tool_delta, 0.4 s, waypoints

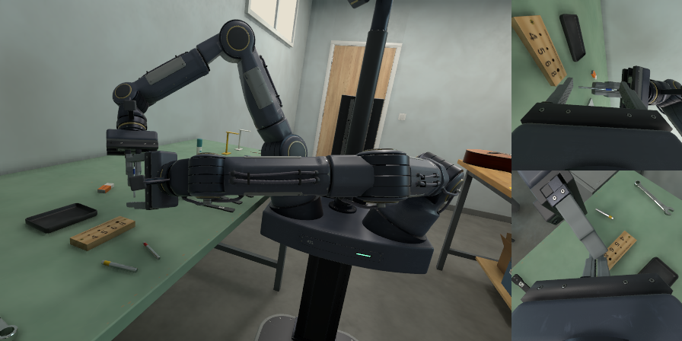R -256 220 611, 27 76 -59, -90 -1 -43, 3. L -249 217 591, -81 30 51, -14 -94 32, 88. Camera 331, 3 26 96, 99 -11 0

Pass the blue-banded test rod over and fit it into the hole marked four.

R496512502500496500497 L500497481502499499500
